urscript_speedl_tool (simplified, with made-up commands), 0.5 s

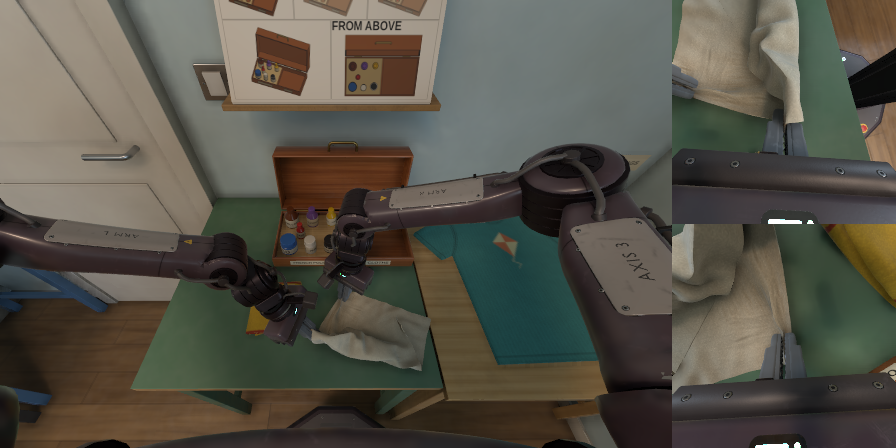R 21 612 299, -9 99 -13, -83 0 56, 3. L -50 597 194, 48 87 -15, -32 1 -95, 2. Base. Head 0 48. Camera 1430, 0 75 67, 100 0 0

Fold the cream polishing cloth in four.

right: speedl(in_tool([-0.032, -0.065, -0.135, -0.06, 0.10, 0.32]), a=5)
right: rq_move(245)
left: speedl(in_tool([0.064, -0.046, -0.117, 0.06, -0.03, -0.12]), a=5)
left: rq_move(255)
set_base([0.000, 0.000, 0.000])
set_head([0.00, 0.00])
